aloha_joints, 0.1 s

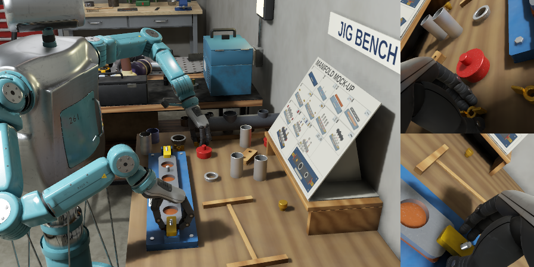R joints 35 44 -29 114 42 -77 19, 507 -239 51, 1 -1 -100, 94 34 1, 35, tips 15 21 124, 21 72 125, 4 72 125. L joints 90 76 -110 120 57 -32 26, 436 288 15, 1 0 -100, -84 54 -1, 19, tips 15 -29 124, 21 -64 126, 4 -62 126. Torso joints 307. Base. Camera 809 -1063 713, -24 87 -43, 97 26 -1
[1.572, 1.324, -1.926, 2.091, 1.001, -0.560, 0.450, 0.19, 0.015, -0.029, 0.124, 0.021, -0.064, 0.126, 0.004, -0.062, 0.126, 0.617, 0.765, -0.502, 1.994, 0.729, -1.337, 0.334, 0.37, 0.015, 0.021, 0.124, 0.021, 0.072, 0.125, 0.004, 0.072, 0.125, 0.307, 0.000, 0.000, 0.000]

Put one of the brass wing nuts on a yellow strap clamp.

[1.572, 1.323, -1.928, 2.090, 1.001, -0.563, 0.448, 0.09, 0.015, -0.033, 0.124, 0.021, -0.056, 0.125, 0.004, -0.056, 0.125, 0.618, 0.764, -0.502, 1.994, 0.729, -1.338, 0.334, 0.37, 0.016, 0.021, 0.124, 0.021, 0.072, 0.125, 0.005, 0.072, 0.125, 0.307, 0.000, 0.000, 0.000]
